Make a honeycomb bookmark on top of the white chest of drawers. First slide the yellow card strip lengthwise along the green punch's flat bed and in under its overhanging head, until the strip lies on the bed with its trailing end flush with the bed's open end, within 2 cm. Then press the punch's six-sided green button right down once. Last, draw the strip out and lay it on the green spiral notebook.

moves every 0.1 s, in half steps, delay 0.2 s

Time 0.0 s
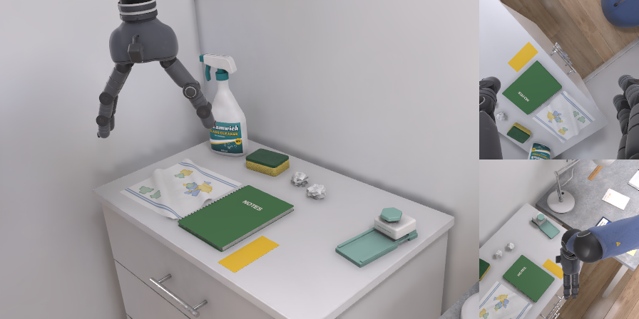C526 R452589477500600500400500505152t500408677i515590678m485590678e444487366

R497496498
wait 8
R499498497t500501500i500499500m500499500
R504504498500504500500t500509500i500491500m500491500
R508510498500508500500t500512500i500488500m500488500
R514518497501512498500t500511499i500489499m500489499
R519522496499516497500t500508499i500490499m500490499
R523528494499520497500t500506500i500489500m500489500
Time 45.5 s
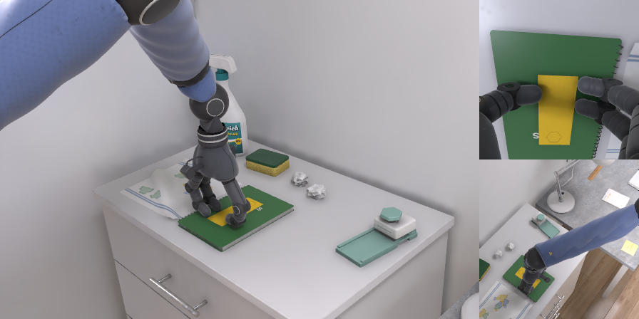C526 R473659507499600501433498574040t500468659i515531660m485531660e464516409

Rt500498500
hold
hold
hold
R498488499t500498503i500503504m500503504
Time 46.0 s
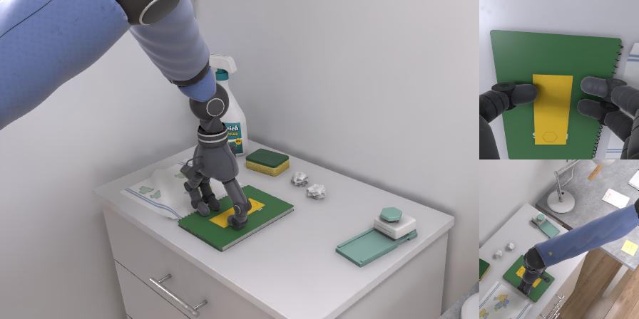C526 R473659507499600501433498574050t500462660i515535661m485535660e464516409

R498482499t500497505i500504506m500504506
R497482498t500494508i500504507m500505507
R497486498t500497504
R498486499t500498506i500504507m500504507
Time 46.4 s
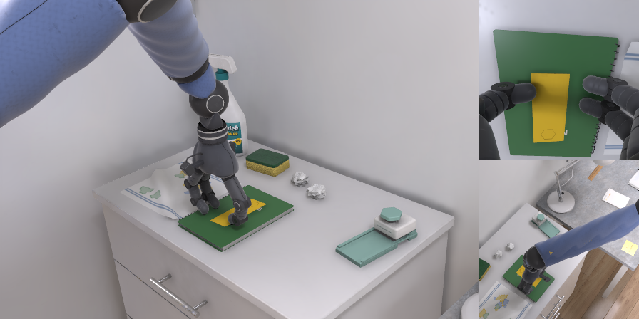C526 R473657507499600501433498574057t500459663i515539665m485538665e463515409

R498488499t500499503i500502503m500501503
R497490498t500496508i500503507m500502507
R497490498t500498503i500501503m500502503
R498492499t500496504i500505505m500506505
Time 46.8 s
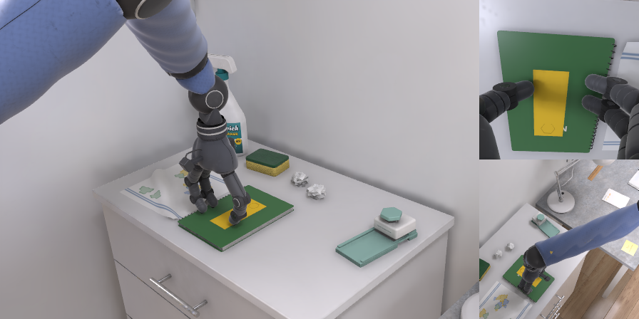C526 R473655507499600501433499574065t500455671i515543672m485543672e463514408

R498494499t500497502
hold
hold
hold
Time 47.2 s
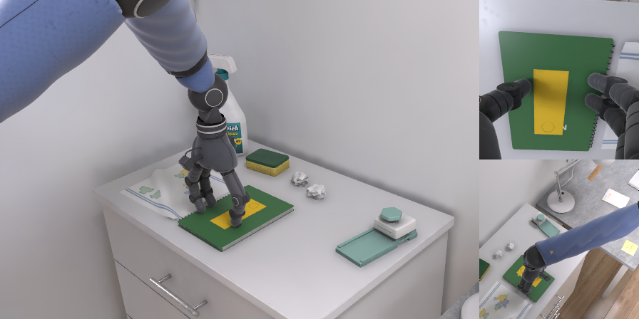C526 R473654507499600501433499574076t500450676i515549678m485549678e463514408

Rt500497500i500503500m500502500
hold
hold
hold
Rt500497500i500503500m500504500
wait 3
Rt500497500i500504500m500503500
